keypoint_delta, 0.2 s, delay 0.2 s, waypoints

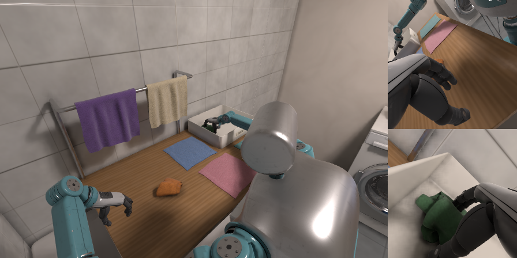R 107 727 1198, -18 96 21, -63 -27 73, 88, tips 15 -5 124, 21 98 125, 4 98 125. L -276 619 425, 0 100 -1, -78 -1 -62, 50, tips 15 -14 124, 21 -79 126, 4 -79 125. Base. Camera 762, -1 51 86, 100 1 0

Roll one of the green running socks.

R500501501494496504506503491t500506500i500495500m500496500 L500500500496500497503500503t500500500i500499499m500500500 B500500500
